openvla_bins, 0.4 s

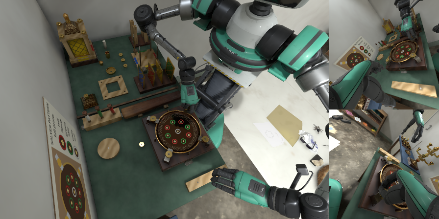R 122 -13 834, -6 50 87, 24 85 -47, 0, tips 26 49 118, 23 55 124, 6 63 126, -10 43 56, -22 42 51. L 220 245 570, -23 41 88, 83 56 -4, 92, tips 15 7 124, 21 -100 126, 4 -101 125, -12 -101 122, -27 -100 105. Base. Camera 805, 8 -50 -86

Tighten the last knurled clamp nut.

125 128 128 130 129 130 2 128 112 134 130 140 132 128 139 132 128 127 130 128 128 128 128 128 128 128 128 128 244 128 128 128 128 128 128 128 128 128 128 128 128 128 128 128 128 128 128
